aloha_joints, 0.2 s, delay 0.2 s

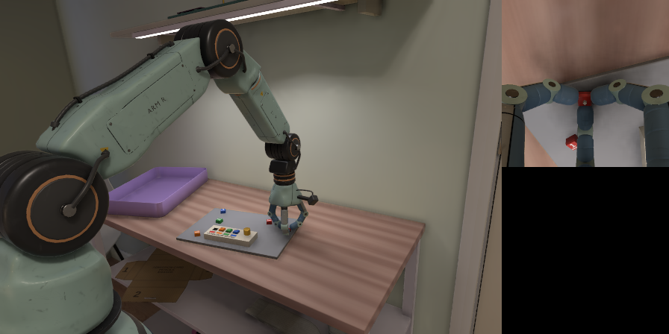R joints -1 48 84 0 39 -144, 555 5 14, 0 0 -100, -82 57 0, 14, tips 0 -17 132, 13 7 133, -11 6 133. Torso joints 269. Base. Camera -174 -452 476, 75 59 -29, 60 -80 -7
[-0.009, 0.843, 1.467, -0.006, 0.685, -2.522, 0.10, 0.000, -0.017, 0.132, 0.013, 0.007, 0.133, -0.011, 0.006, 0.133, 0.269, 0.000, 0.000, 0.000]

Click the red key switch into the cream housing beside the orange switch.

[-0.013, 0.837, 1.476, -0.008, 0.682, -2.518, 0.00, 0.000, -0.013, 0.131, 0.009, 0.005, 0.131, -0.009, 0.005, 0.131, 0.269, 0.000, 0.000, 0.000]
